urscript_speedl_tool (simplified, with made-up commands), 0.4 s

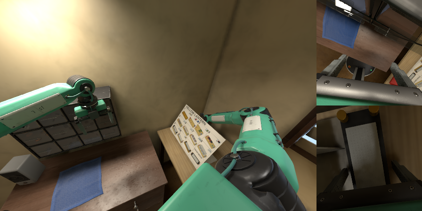R 396 770 700, -11 96 27, 93 1 36, 108. L -285 369 364, 0 100 0, 80 0 61, 110. Base. Camera 801, 0 56 83, 100 0 0

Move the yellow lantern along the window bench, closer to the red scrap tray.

right: speedl(in_tool([0.001, 0.001, 0.002, 0.01, 0.00, 0.00]), a=5)
right: rq_move(81)
left: speedl(in_tool([0.000, 0.000, 0.000, 0.00, 0.00, 0.00]), a=5)
left: rq_move(0)
set_base([0.000, 0.000, 0.000])
